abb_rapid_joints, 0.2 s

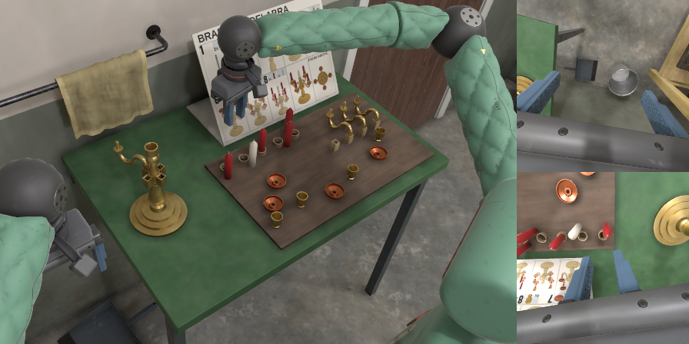R joints 113 31 -96 101 -70 91 -120, 734 -29 217, 1 0 -100, -17 98 0, 29. L joints 158 79 -125 123 117 -110 45, 499 469 301, 0 0 -100, 0 100 0, 110. Torso joints 441. Base. Camera 21 532 1019, 50 -46 -74, -62 -79 7
T_ROB_R: MoveAbsJ [113.4,30.8,-96.0,101.1,-70.2,91.5,-120.5], vmax, fine, tool0;
T_ROB_R: g_MoveTo 29.0;
T_ROB_L: MoveAbsJ [158.1,79.3,-125.3,122.9,117.1,-110.3,44.8], vmax, fine, tool0;
T_ROB_L: g_MoveTo 110.0;
Set_torso [440.9];
Set_base [0.0,0.0,0.0];

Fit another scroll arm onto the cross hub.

T_ROB_R: MoveAbsJ [113.1,36.4,-97.0,105.2,-71.3,91.2,-120.7], vmax, fine, tool0;
T_ROB_L: MoveAbsJ [158.0,79.3,-125.3,122.9,117.1,-110.4,44.7], vmax, fine, tool0;
Set_base [-0.1,0.0,0.0];
